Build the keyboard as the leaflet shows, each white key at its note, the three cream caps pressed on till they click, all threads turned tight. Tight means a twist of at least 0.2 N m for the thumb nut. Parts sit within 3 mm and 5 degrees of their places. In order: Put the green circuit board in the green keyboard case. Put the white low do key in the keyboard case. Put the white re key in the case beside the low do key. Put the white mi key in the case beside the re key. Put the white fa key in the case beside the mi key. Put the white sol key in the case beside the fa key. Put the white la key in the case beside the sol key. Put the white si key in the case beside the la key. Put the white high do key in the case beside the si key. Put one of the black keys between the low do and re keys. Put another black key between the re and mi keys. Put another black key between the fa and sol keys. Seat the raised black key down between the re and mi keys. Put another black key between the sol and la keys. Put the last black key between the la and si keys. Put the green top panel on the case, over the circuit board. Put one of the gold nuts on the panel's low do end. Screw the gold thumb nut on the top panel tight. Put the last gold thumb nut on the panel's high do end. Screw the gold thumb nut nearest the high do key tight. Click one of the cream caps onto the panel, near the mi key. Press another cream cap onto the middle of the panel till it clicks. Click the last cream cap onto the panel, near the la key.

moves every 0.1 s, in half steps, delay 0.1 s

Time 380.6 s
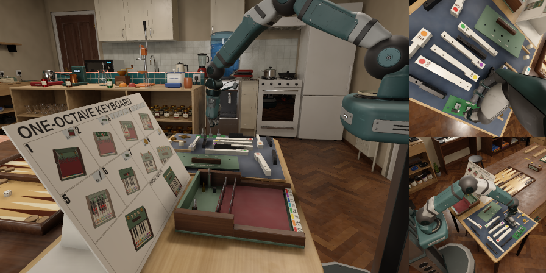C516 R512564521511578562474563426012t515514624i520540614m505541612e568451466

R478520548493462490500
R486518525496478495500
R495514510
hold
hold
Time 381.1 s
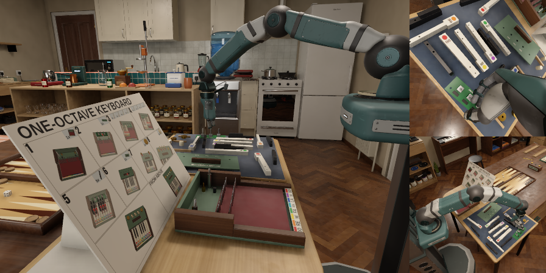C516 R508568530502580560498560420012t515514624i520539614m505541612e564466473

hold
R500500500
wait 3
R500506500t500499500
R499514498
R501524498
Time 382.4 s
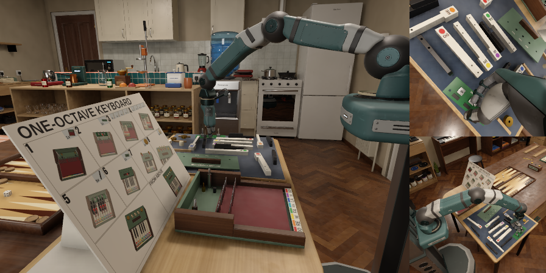C516 R508576530503580560497560420012t515513624i520539614m505541612e563470474

R501502502
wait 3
Rt497502501
Rt497506500
hold
Rt500508500
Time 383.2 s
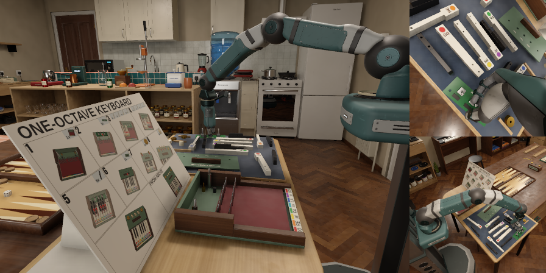C516 R508576531502580560497560420009t512516625i520539614m505541612e562471474

hold
Rt501506500
Rt501506500
Rt501507500
Rt501506500
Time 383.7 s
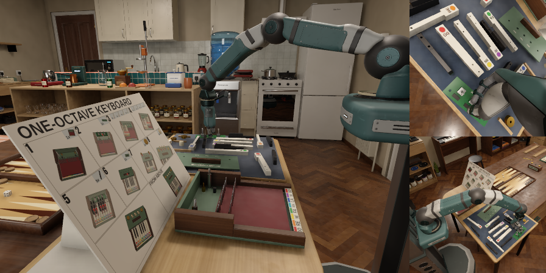C516 R508576531502580560497560420000t513526625i520539614m505541612e562471474

Rt501507499
Rt501508498i500500499
R500500500i500501499
Rt500504500m500499500
Rt500507499
Ri500498500
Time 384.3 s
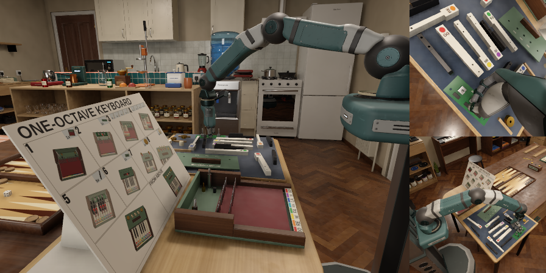C516 R508576531502580560497560420000t514530624i520541614m505542612e562471474

Rt499507498m500499500
hold
Ri499497499
Rt499506499
hold
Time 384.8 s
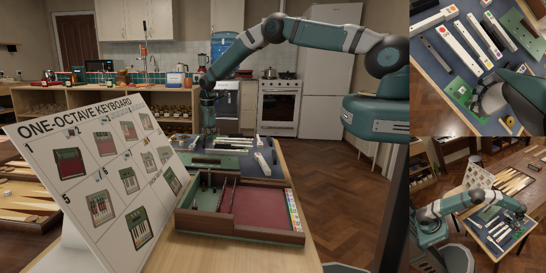C516 R508576531502580560497560420000t514531624i520540614m505541612e562471474

hold
hold
R500498500
R500492500
R500478500
R499464498
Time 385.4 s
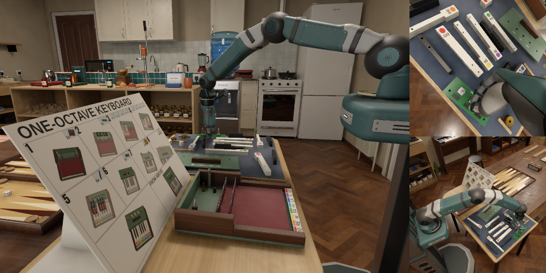C516 R508575530502580560497560420000t513531625i520540615m505541612e563471474

R499450490500498500500
R499442475500494500500
R500442450500490500500
R499450425500484500500
R498466405499480498500
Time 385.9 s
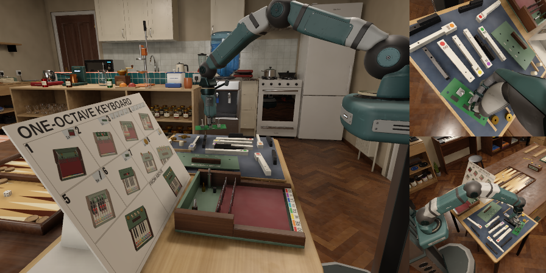C516 R508562523499580560501560420000t513531625i520540615m505542613e565459469

R499482394499476498500
R499492388499474498500
R500498385500472500500
R500500384500472500500
R500500384499472498500
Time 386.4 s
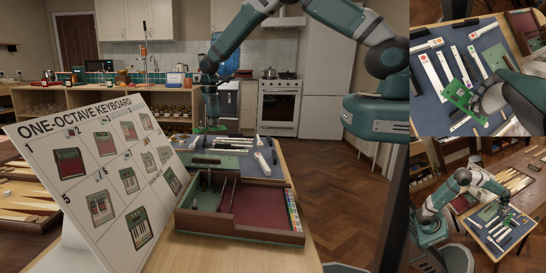C516 R507559495485580559519561423000t513531625i520540615m505542613e566444455

R500498384499472498500
R500500385500472500500
R500500385500472500500
R500500384499470498500
R498498384499470498500
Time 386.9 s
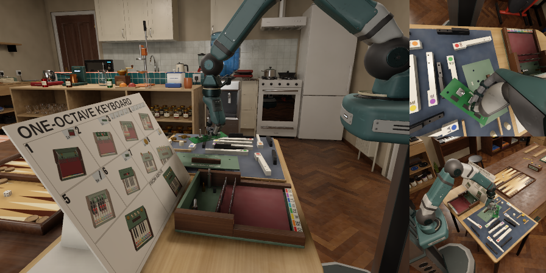C516 R506558464471580553538560430000t513531625i520540615m505542613e567437440

R498500386500468500500
R499500388500468500500
R499500388500468500500
R496500387500468500500
R499500388500466500500
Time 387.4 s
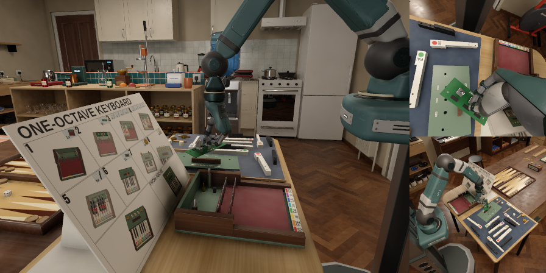C516 R505558434457580543556560444000t513531625i520540615m505542613e568434425

R498500386500466500500
R498500386500468500500
R498500384500468500500
R499500388500468500500
R499502396500470500500
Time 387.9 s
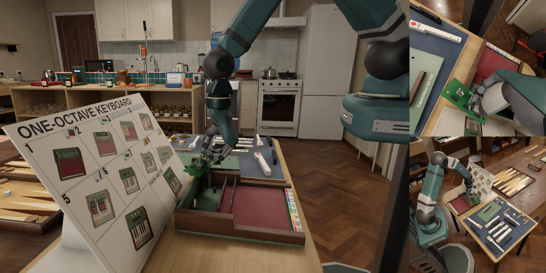C516 R504559403447580528571560462000t513531625i520540615m505542613e568434411

R499508409500474500500
R498518436500482500500
R500524465500490500500
R501522487
R499516498
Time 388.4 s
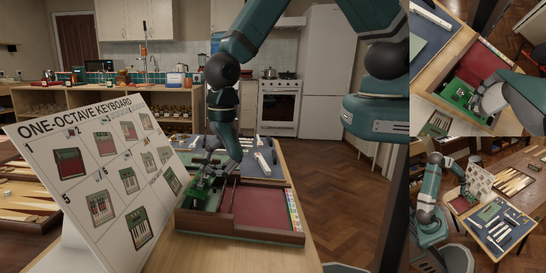C516 R504562386443580519576560475000t513531625i520540615m505542613e567438401

R500508500
hold
hold
hold
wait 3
R500506500500494500500
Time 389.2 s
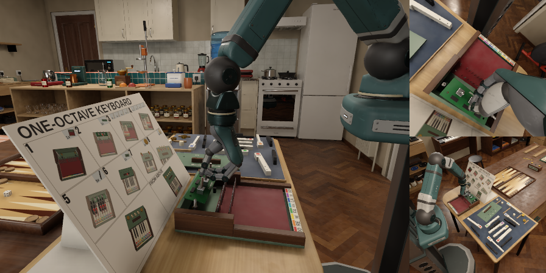C516 R504564385443580519576560475000t513531625i520540615m505542613e566439400

R502512499500490500500
R502518499500490500500
R502522499500494500500
R500524500500496500500
R500520500
